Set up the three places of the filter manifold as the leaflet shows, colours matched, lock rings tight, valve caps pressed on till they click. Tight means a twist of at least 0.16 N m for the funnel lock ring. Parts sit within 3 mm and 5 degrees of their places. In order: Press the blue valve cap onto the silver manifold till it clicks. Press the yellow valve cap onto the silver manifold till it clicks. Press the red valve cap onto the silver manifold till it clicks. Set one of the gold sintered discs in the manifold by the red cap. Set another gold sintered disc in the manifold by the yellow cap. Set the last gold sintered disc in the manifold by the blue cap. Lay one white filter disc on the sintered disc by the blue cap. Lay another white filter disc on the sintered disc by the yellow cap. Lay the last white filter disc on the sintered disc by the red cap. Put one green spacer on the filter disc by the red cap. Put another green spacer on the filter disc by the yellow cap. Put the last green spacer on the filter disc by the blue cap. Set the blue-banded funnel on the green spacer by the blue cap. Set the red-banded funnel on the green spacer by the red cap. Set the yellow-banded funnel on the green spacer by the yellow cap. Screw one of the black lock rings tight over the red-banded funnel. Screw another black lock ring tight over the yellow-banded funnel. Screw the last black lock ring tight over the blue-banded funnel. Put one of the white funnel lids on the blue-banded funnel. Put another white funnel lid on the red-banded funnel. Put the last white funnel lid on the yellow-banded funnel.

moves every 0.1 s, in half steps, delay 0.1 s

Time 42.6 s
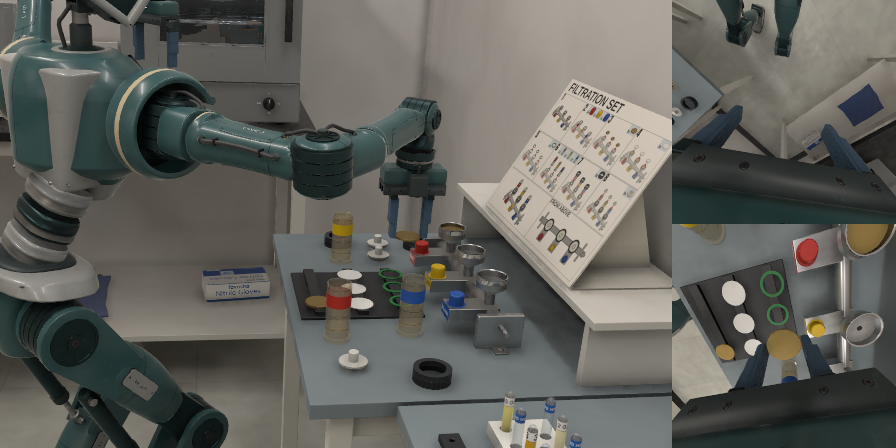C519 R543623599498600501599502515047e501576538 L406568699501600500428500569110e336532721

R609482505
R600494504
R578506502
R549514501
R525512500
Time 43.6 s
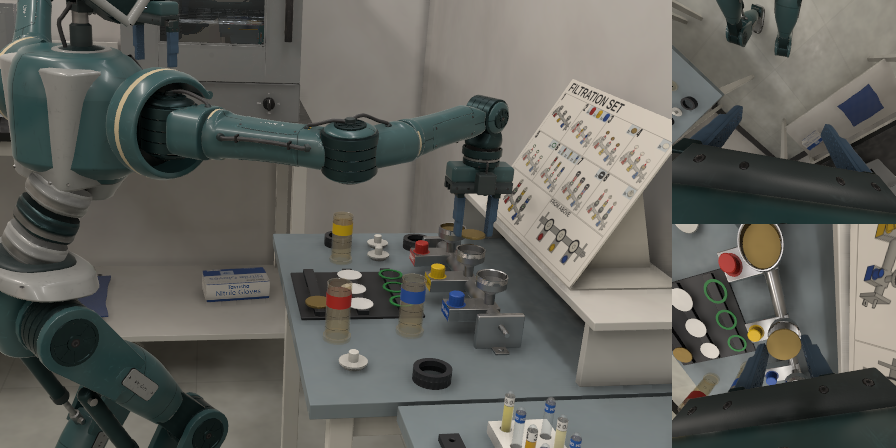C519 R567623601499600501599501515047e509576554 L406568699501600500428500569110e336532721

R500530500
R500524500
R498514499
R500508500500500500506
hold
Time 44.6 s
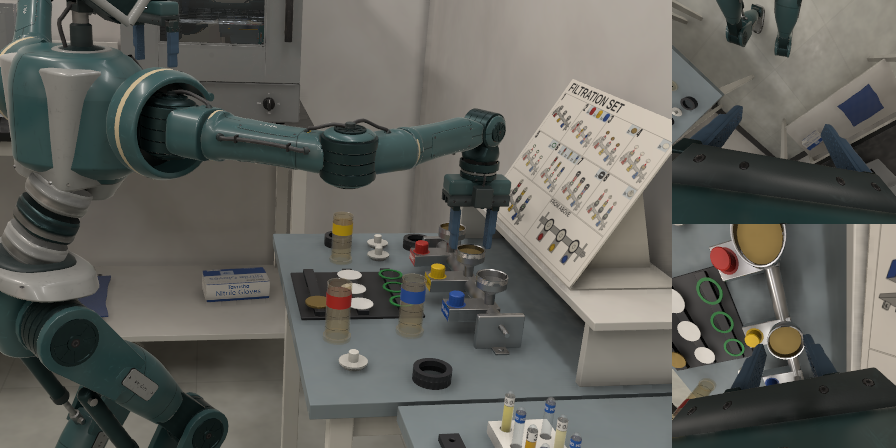C519 R565627600499600501599501515053e508577551 L406569699500600500428500569110e336532721

R423488479500500500503
R403498474
R395506474
R391512473
R394516471
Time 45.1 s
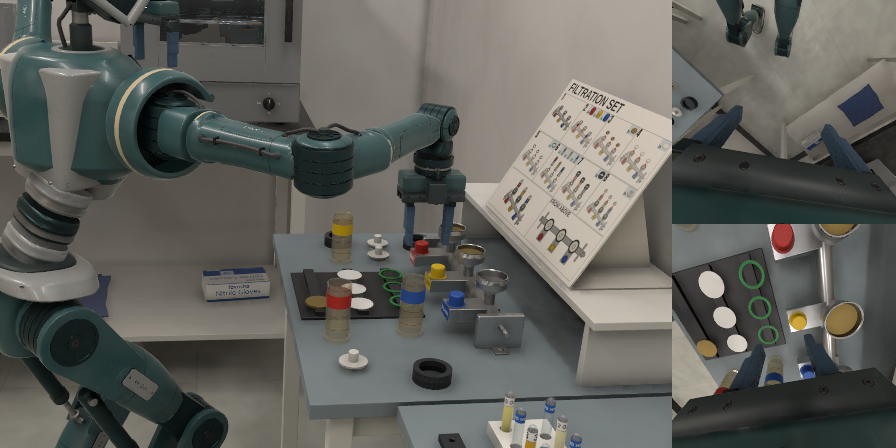C519 R540626593500600500599500515056e497576532 L406568699500600500428500569110e336532721

R394520471
R394524471
R395530474e444496447
R397536474e444498456
R405542476
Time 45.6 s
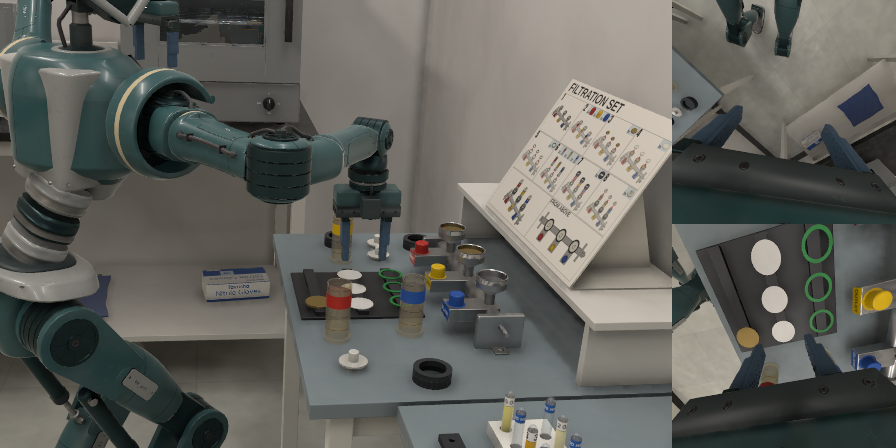C519 R513634586500600500599500515056e481574518 L406569699500600500428500569110e336532721

R415546477
R442544484
R469538492
R488524497
hold
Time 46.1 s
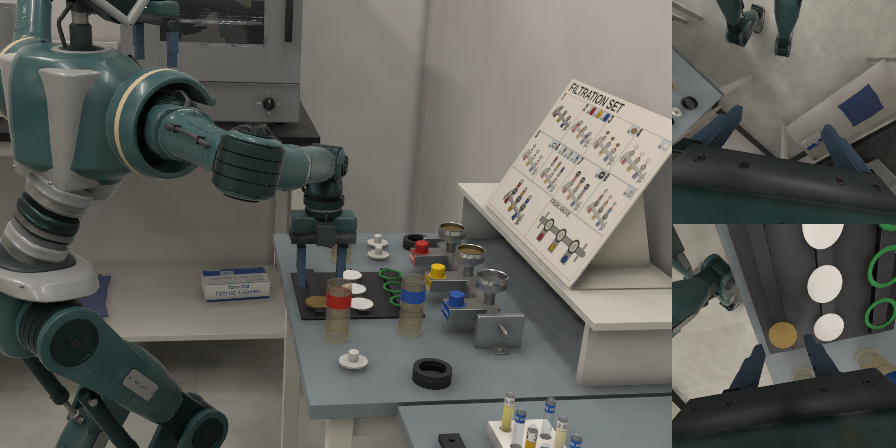C519 R499644582500600500599500515056e475571513 L406568699500600500428500569110e336532721

hold
hold
R500516500
R500532500
R500534500
R500526500
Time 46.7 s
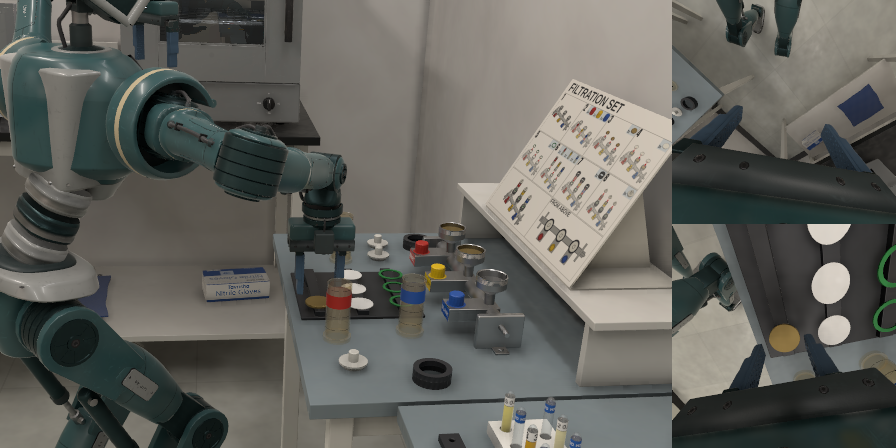C519 R499648582499600500599501515056e476571514 L406568699501600500428500569110e336532721

R500516500
R500508500
hold
hold
R500500500500500500490
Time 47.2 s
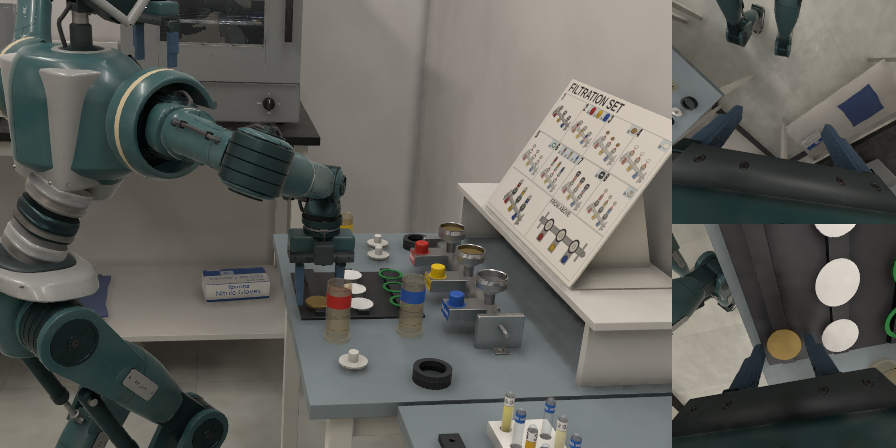C519 R499651582499600500599501515056e477571515 L406568699501600500428500569110e336532721

hold
hold
hold
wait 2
R502480501
R508456500e488504492
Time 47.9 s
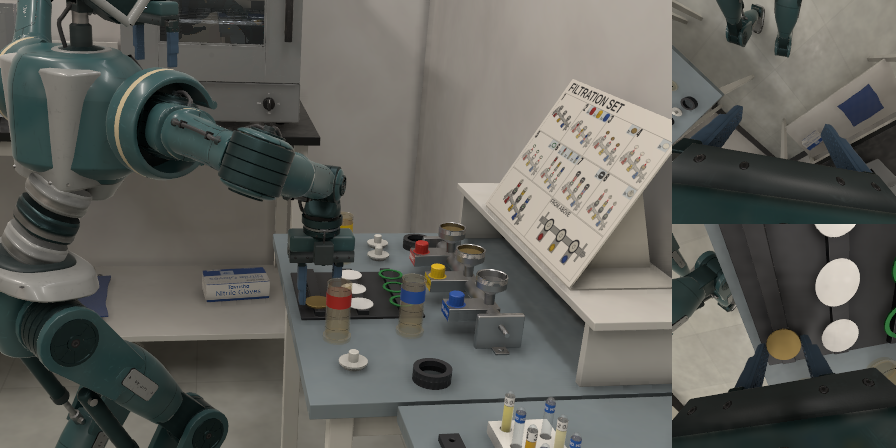C519 R499650582499600500599501515047e477571515 L406569699500600500428500569110e336532721

R526436497e484510490
R548428492
R568432487
R580440487
R589450487
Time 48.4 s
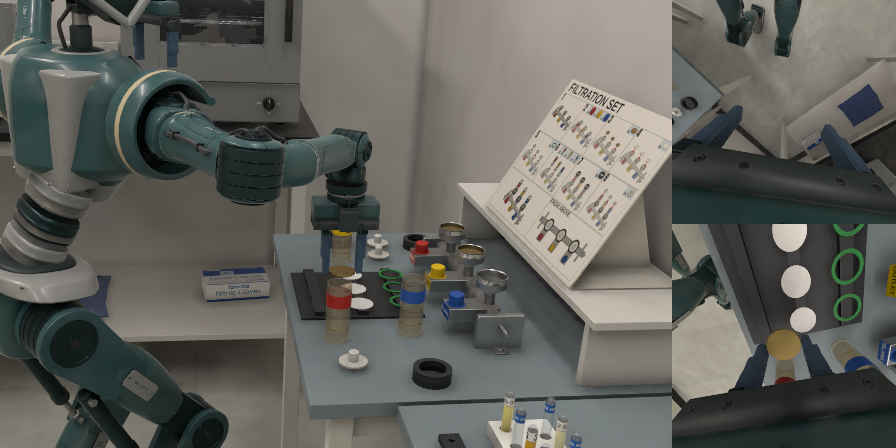C519 R513632580499600500599501515047e477573515 L406568699500600500428500569110e336532721

R595456484
R600464483
R600468483
R600474483
R602480484
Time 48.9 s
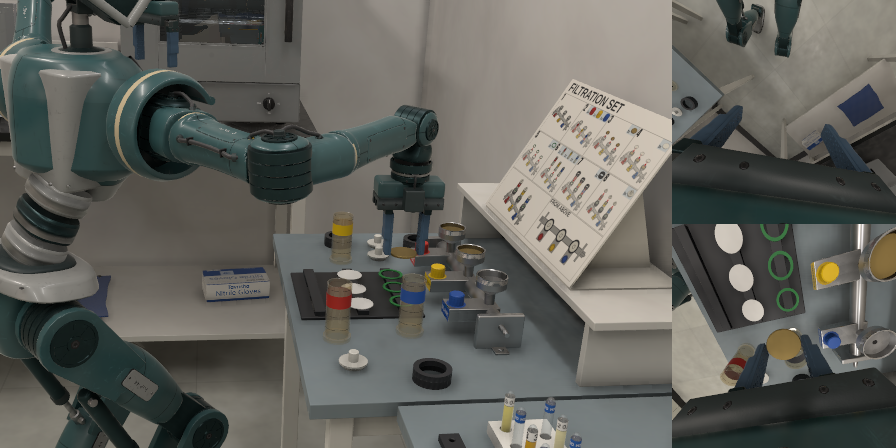C519 R539622576499600501599501515047e487574522 L406568699501600500428500569110e336532721

R602484484
R604488483
R600496483
R591504485e546500560
R568514487e533498546
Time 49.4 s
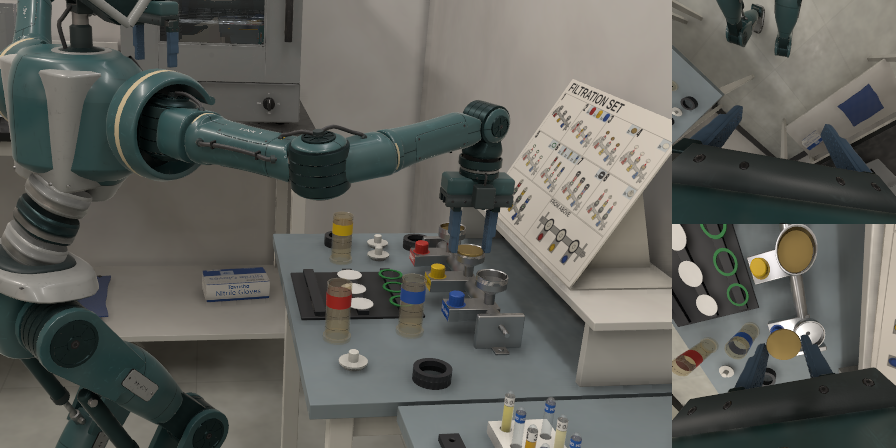C519 R566620572498600502599502515047e500576537 L406568699501600500428500569110e336532721

R544518491e521500530
R522514496e509504513
Re503502503
hold
hold
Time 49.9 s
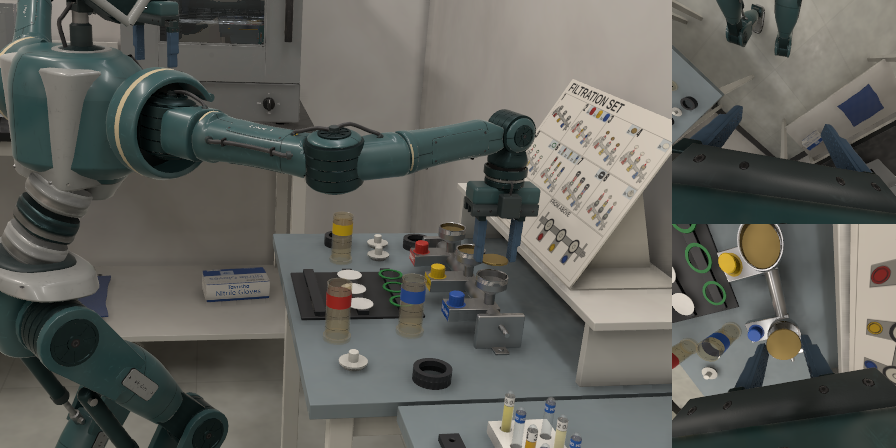C519 R572622571499600501599501515047e503576542 L406569699501600500428500569110e336532721

R501514498
R501528498
R500530500
R500524500
R500514500
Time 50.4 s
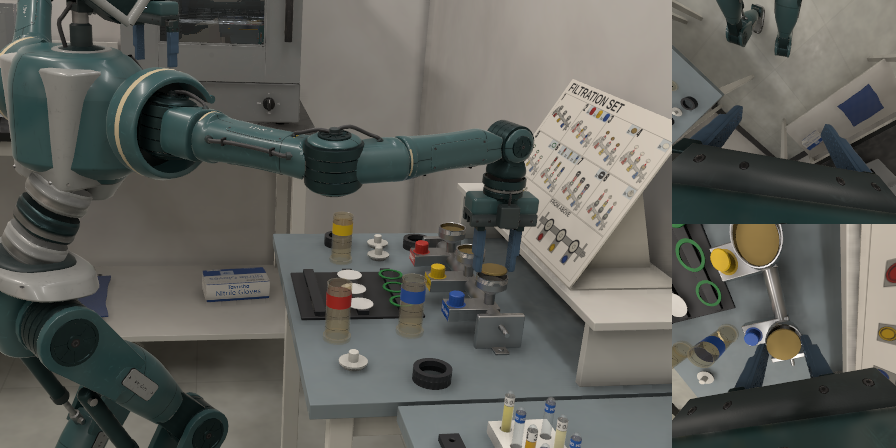C519 R572628571499600501599501515047e503577541 L406568699501600500428500569110e336532721

R500506500500500500506
hold
R500502500
hold
hold
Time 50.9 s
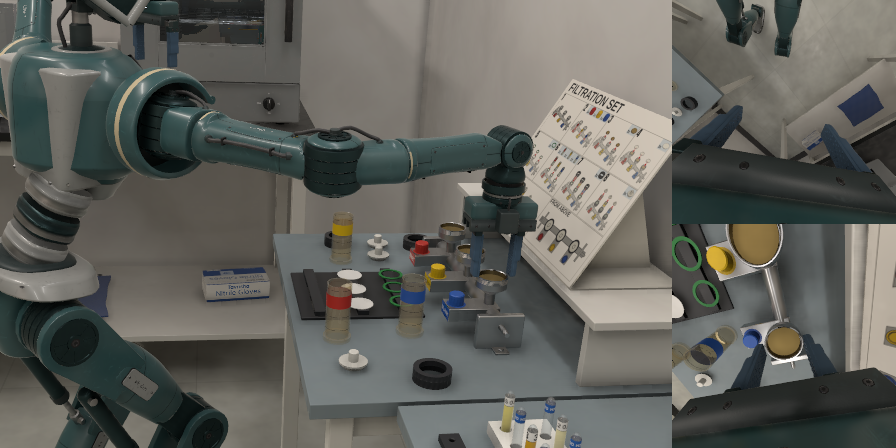C519 R572629571499600501599501515053e503577541 L406568699500600500428500569110e336532721

hold
R493484502
R482470505
R453470512
R426482519
R407500522
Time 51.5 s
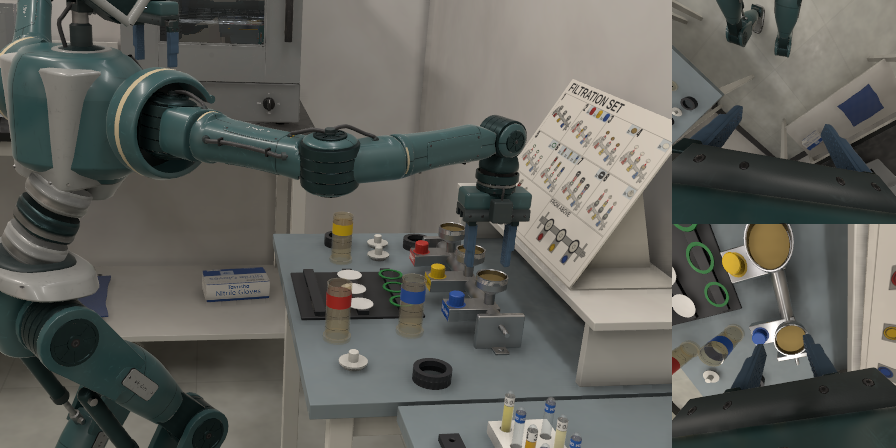C519 R565624573500600501599500515053e498576535 L406569699500600500428500569110e336532721

R398514524
R396526526
R396532526
R398538526e464498465
R402544525e470500471
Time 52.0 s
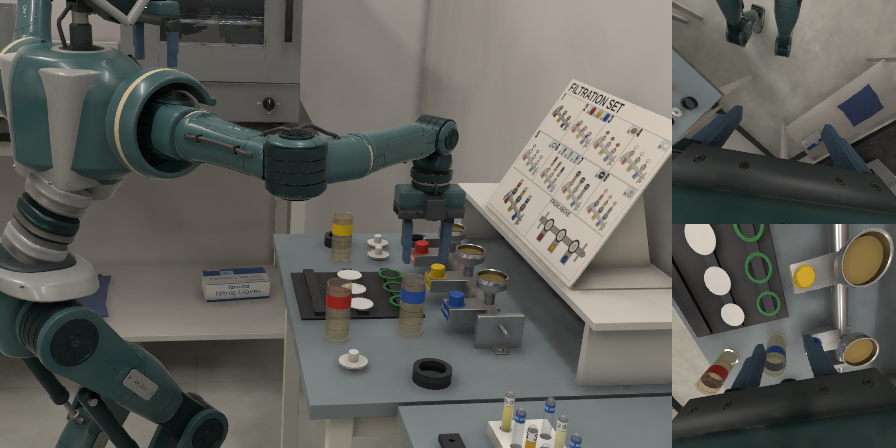C519 R538629579500600500599500515053e487574522 L406569699500600500428500569110e336532721

R409552523e475498479
R422556520
R447552513
R471540507
R489524503
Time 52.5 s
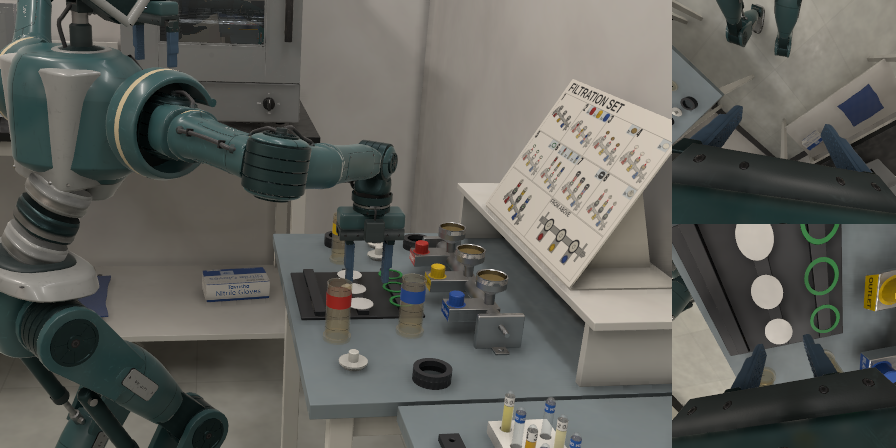C519 R518643584499600500599501515053e484573519 L406569699500600500428500569110e336532721

R498508501
hold
hold
hold
R500514500
R500528500
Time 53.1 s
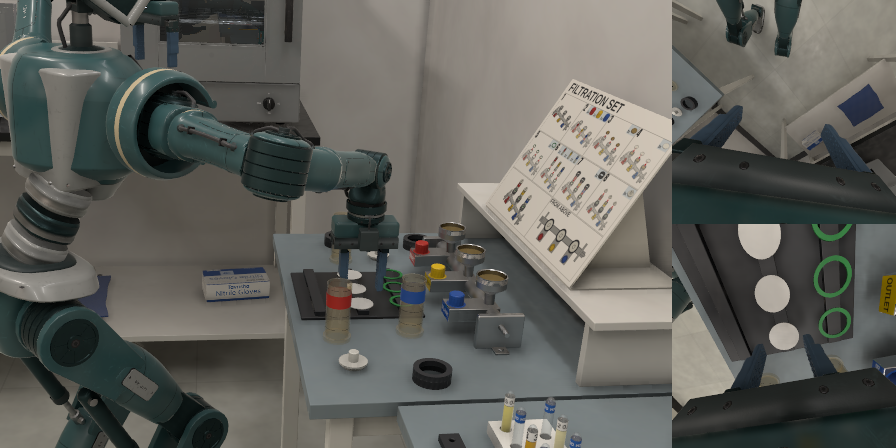C519 R518645584499600500599501515053e484573520 L406568699501600500428500569110e336532721

R500532500
R500526500
R500518500
R500510500
R500504500
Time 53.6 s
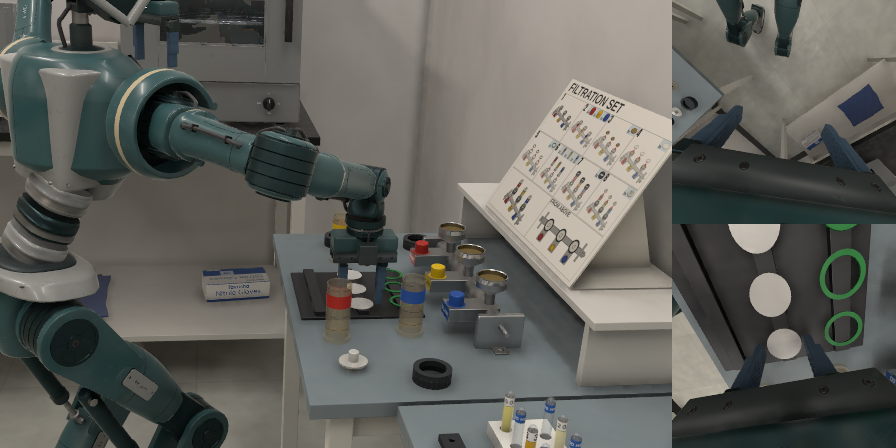C519 R518652584499600500599501515053e485573521 L406568699501600500428500569110e336532721

R500502500
hold
R500500500500500500494
hold
hold
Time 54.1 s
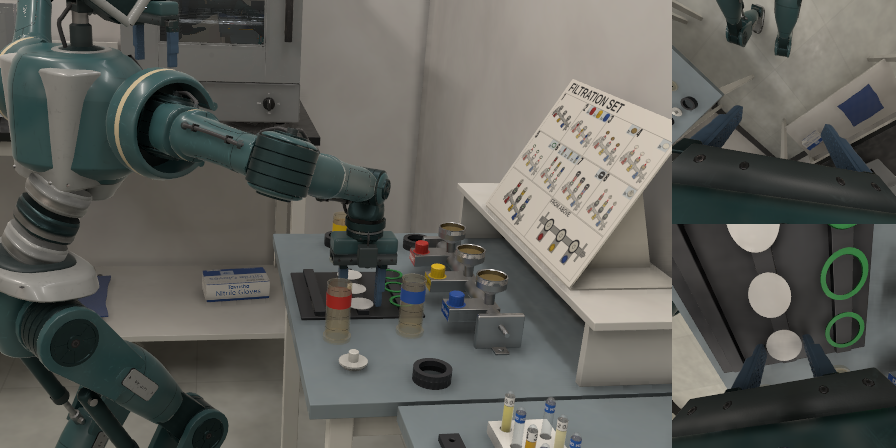C519 R518652584499600500599501515047e485573521 L406568699501600500428500569110e336532721

hold
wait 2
R502480501
R504458499
R516436496
R529422493
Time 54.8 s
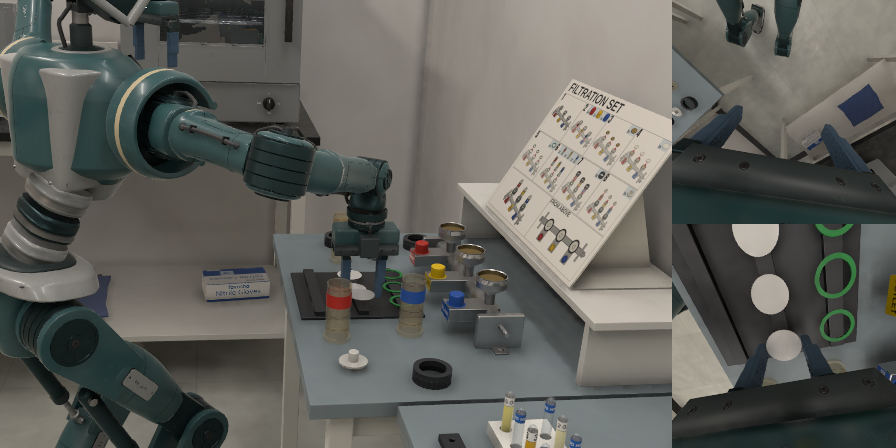C519 R519644584499600500599501515047e484573520 L406568699501600500428500569110e336532721

R549420488
R564428484
R576442481
R582452479
R591460479
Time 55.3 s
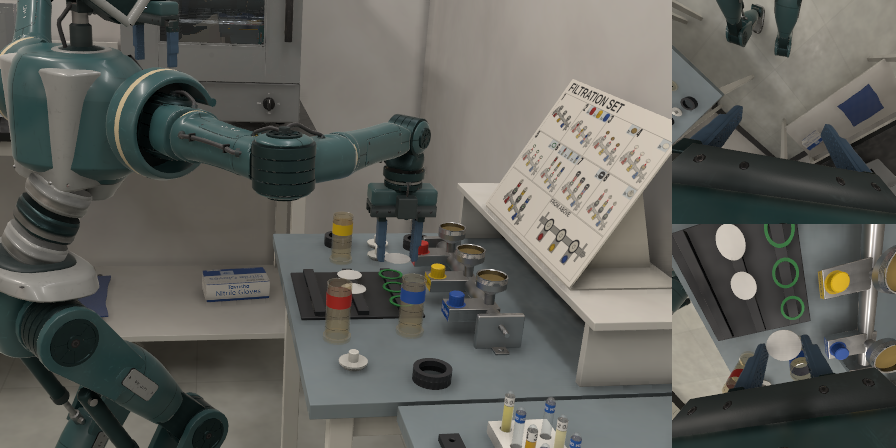C519 R536626579499600501599501515047e488573523 L406568699501600500428500569110e336532721

R593470478
R596478476
R597486477
R593496478
R585502477
